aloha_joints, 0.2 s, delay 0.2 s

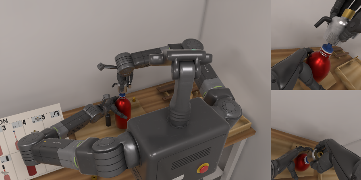R joints 106 14 -92 101 70 -101 106, 464 -5 273, 0 0 -100, 92 -39 0, 39, tips 15 22 124, 21 76 125, 4 76 125, -12 69 121, -28 71 109. L joints 65 44 -87 106 53 -19 85, 463 -7 127, -15 -82 -56, -98 18 0, 96, tips 15 26 115, 21 -120 115, 4 -120 117, -13 -121 113, -28 -117 92. Torso joints 362. Base. Camera -443 359 1002, 71 -34 -61, -43 -90 1
[1.134, 0.765, -1.515, 1.852, 0.927, -0.325, 1.482, 1.00, 0.015, 0.026, 0.115, 0.021, -0.120, 0.115, 0.004, -0.120, 0.117, -0.013, -0.121, 0.113, -0.028, -0.117, 0.092, 1.845, 0.237, -1.601, 1.756, 1.220, -1.759, 1.855, 0.41, 0.015, 0.022, 0.124, 0.021, 0.076, 0.125, 0.004, 0.076, 0.125, -0.012, 0.069, 0.121, -0.028, 0.071, 0.109, 0.362, 0.000, 0.000, 0.000]

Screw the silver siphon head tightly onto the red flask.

[1.098, 0.742, -1.486, 1.846, 0.879, -0.342, 1.504, 1.00, 0.015, 0.026, 0.114, 0.021, -0.120, 0.115, 0.004, -0.120, 0.117, -0.013, -0.122, 0.112, -0.028, -0.117, 0.092, 1.845, 0.236, -1.600, 1.753, 1.221, -1.760, 1.852, 0.26, 0.019, 0.060, 0.109, 0.020, 0.052, 0.119, 0.004, 0.062, 0.121, -0.012, 0.069, 0.121, -0.028, 0.071, 0.109, 0.362, 0.000, 0.000, 0.000]
